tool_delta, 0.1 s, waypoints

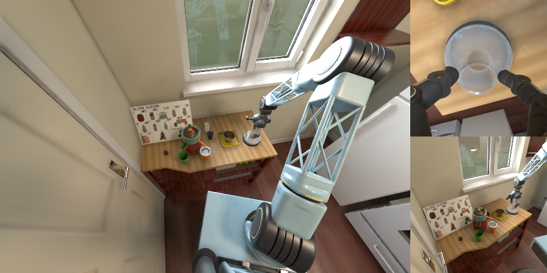R 380 821 649, -1 100 -1, 20 1 98, 57, tips 0 -41 176, 30 125 157, 0 39 178, -30 124 157. Camera 920, 0 80 59, 100 0 0

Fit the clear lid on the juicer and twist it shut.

R500500499500500500494t500504500i500500501m500496500r500500500
